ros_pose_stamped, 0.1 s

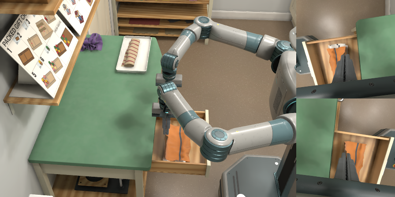R 639 -82 904, 0 -1 -100, -100 1 0, 2. L 639 156 930, 0 0 -100, 100 -1 0, 2. Base. Camera 607 1267 2195, 7 -72 -69, -100 -9 -2
right_pose: {position: {x: 0.6395, y: -0.0816, z: 0.9039}, orientation: {x: 0.704, y: -0.710, z: 0.004, w: 0.002}}
right_gripper: {position: 0.0019}
left_pose: {position: {x: 0.6393, y: 0.1560, z: 0.9297}, orientation: {x: 0.709, y: 0.705, z: 0.000, w: 0.000}}
left_gripper: {position: 0.0017}
base: {forward: 0.0000, left: 0.0000, turn_left: 0.000}

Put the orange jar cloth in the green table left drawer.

right_pose: {position: {x: 0.6188, y: -0.0830, z: 0.8974}, orientation: {x: 0.707, y: -0.707, z: 0.001, w: 0.000}}
right_gripper: {position: 0.0000}
left_pose: {position: {x: 0.6198, y: 0.1544, z: 0.9237}, orientation: {x: 0.708, y: 0.706, z: -0.001, w: -0.001}}
left_gripper: {position: 0.0000}
base: {forward: 0.0001, left: -0.0001, turn_left: 0.000}
